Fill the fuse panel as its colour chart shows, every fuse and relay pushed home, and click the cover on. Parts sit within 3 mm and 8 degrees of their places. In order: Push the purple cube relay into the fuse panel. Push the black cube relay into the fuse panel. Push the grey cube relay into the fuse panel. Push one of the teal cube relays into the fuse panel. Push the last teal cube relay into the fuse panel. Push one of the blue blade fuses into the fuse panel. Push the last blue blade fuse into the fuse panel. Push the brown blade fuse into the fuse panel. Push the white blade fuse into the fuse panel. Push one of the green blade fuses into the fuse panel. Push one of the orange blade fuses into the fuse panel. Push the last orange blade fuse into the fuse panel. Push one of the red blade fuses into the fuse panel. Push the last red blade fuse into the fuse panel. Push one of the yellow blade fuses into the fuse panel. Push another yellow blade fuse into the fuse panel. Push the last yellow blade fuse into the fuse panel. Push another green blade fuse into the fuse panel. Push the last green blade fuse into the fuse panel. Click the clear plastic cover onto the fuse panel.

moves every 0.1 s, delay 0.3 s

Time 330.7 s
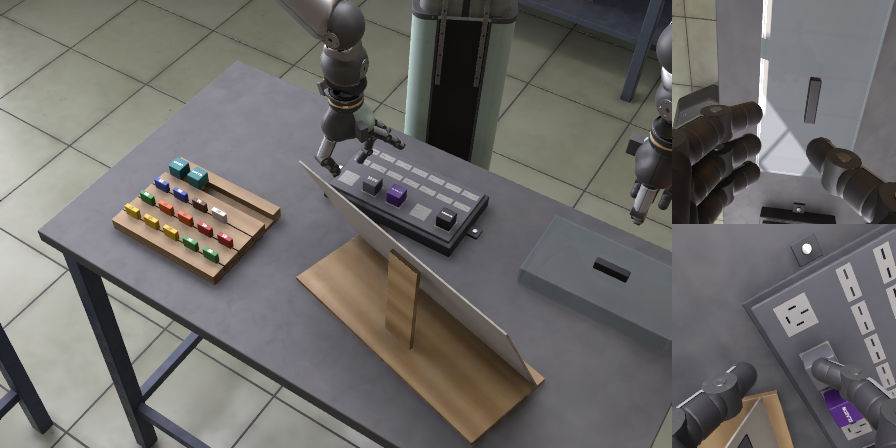C549 R503778532503600503587496549036t500473645i523600632m500526646r477600632e448667560 L620754482503600506445507417029t500524645i523477647m500477647r477477647e659653533

R474499503500529500500
R473500504500529500500
R474500504500528501500
R474499503499529501500
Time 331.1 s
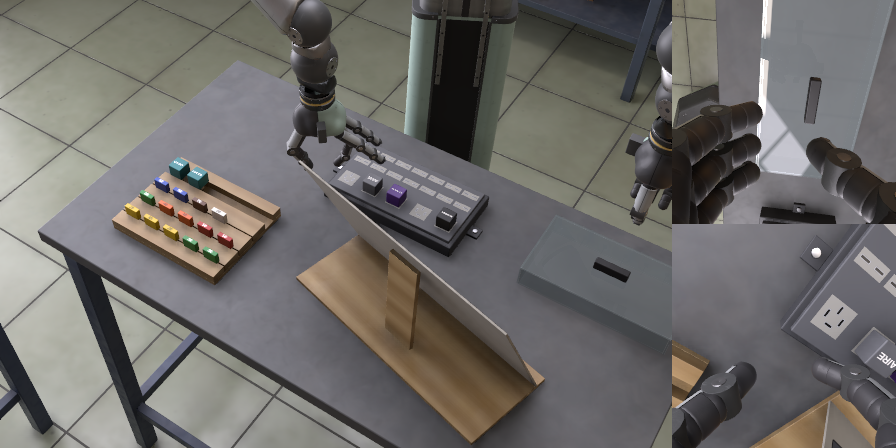C549 R492778533504600502600496506036t500472645i523602630m500526646r477602629e440668569 L620755482503600506445507417029t500524645i523477647m500477647r477477647e658652533

R475499503499529500500e489499517
R475499504500528500500
R474499503500528500500
R475499503500529500500
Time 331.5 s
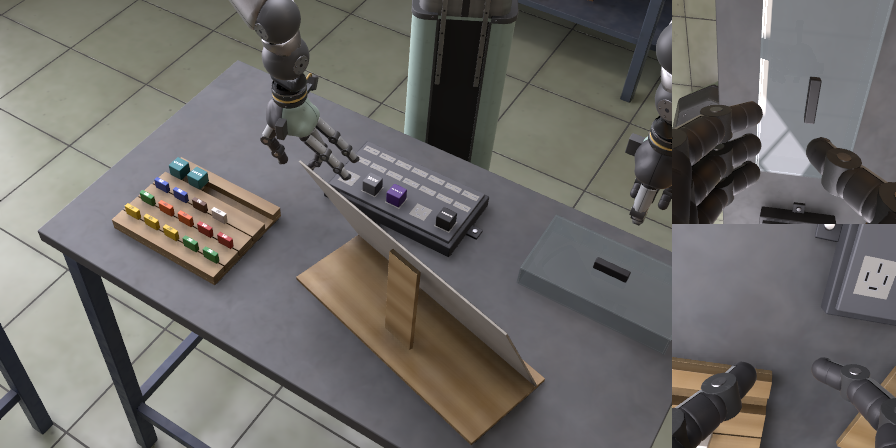C549 R480779534503600499593497463036t500472645i523602629m500526646r477602629e433670579 L620755482503600506445507417029t500524645i523477647m500477647r477477647e658652533

R474499503500529500500
R475499503500528500500
R475499504500529500500
R474499504500529501500e496500510
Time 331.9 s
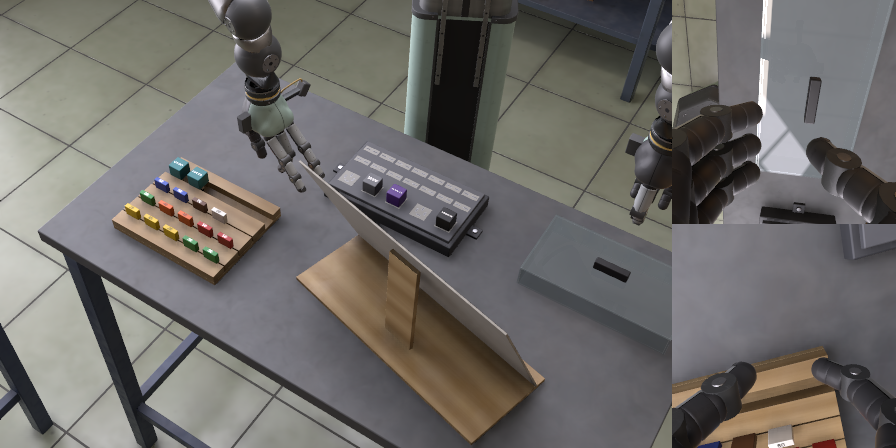C549 R470779535503600498572497430036t500472645i523602629m500526646r477602629e428670587 L620754482503600506445507417029t500524645i523477647m500477647r477477647e658653533

R474499503500529501500e496499511
R475499503500529500500e496500511
R475499504500529500500e497501509
R475499503500529500500e498502507
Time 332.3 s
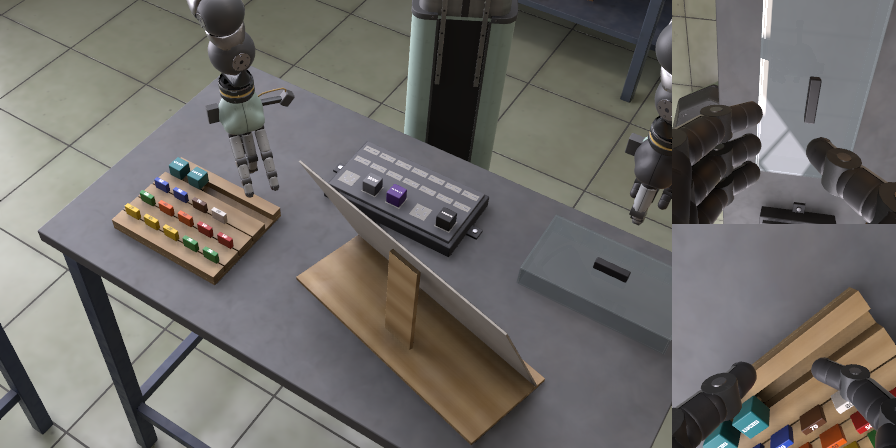C549 R457778536501600497530497405036t500472645i523602629m500526646r477602629e425670594 L620754482503600506445507417029t500524645i523477647m500477647r477477647e658653533

R475499503500528500500e498501506
R475500503500528500500e498500506
R478502503500526500500
R481506503500522501500
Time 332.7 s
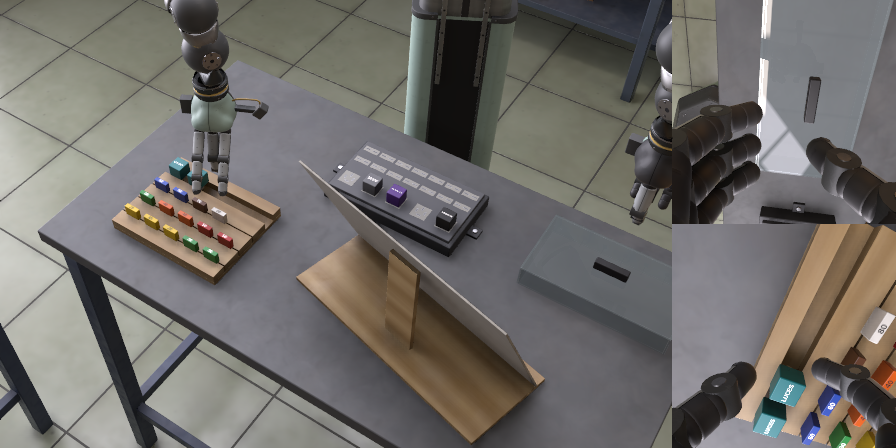C549 R445778537501600497486497401036t500472645i523602629m500526646r477602629e424671600 L620754482504600506445507417029t500524645i523477647m500477647r477477647e658652533

R486512502500516501500
R491515502500510500500
R496510501500505500500
hold
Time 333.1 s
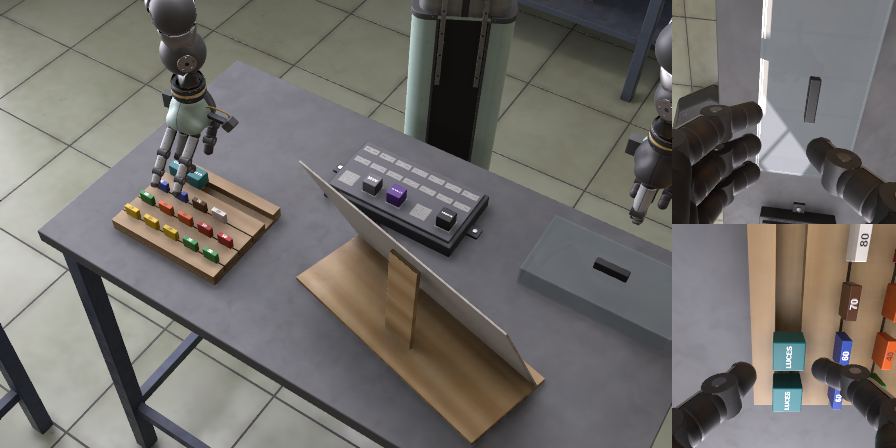C549 R436781537499600498451497413036t500472645i523602629m500526646r477602629e423671602 L620754482504600506445507417029t500524645i523477647m500477647r477477647e658653533

hold
hold
hold
hold
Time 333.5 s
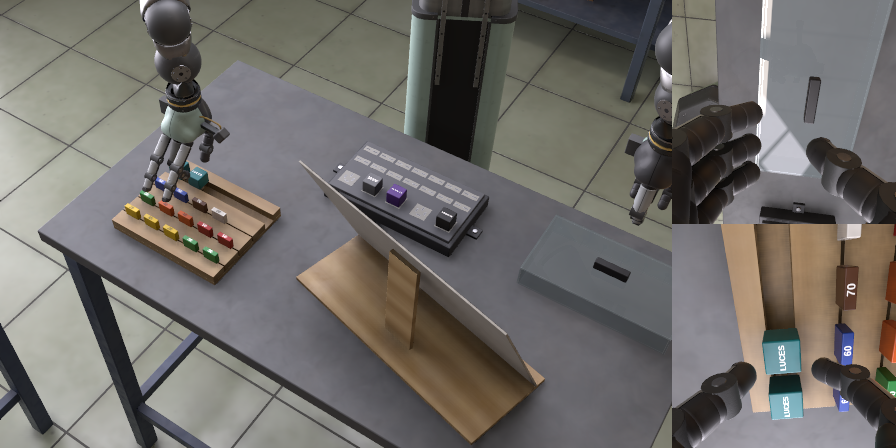C549 R434785537499600498445498416036t500472645i523602629m500526646r477602629e423673601 L620755482504600506445507417029t500524645i523477647m500477647r477477647e658653533

R502499501
hold
hold
hold
R502504500499500500500
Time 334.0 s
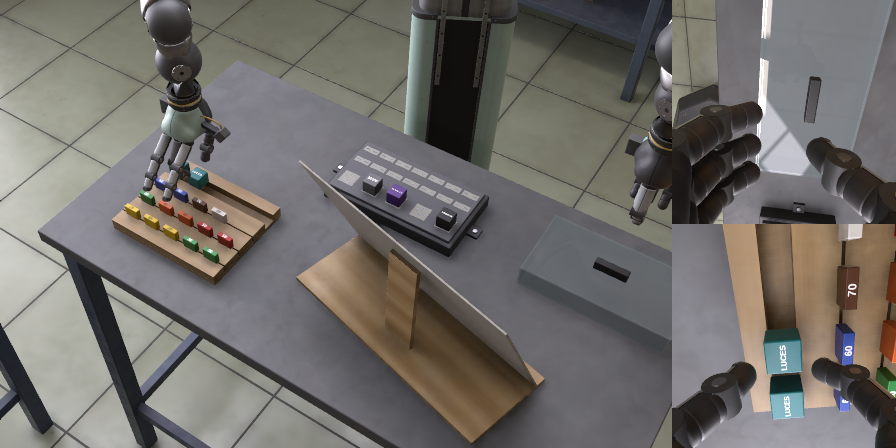C549 R434785537499600498445498416036t500472645i523602629m500526646r477602629e423673601 L620754482504600506445507417029t500524645i523477647m500477647r477477647e658653533

R502509500
R501512501
R501511500t500501500m500499500
R501507501t500505500m500495500
R501503501
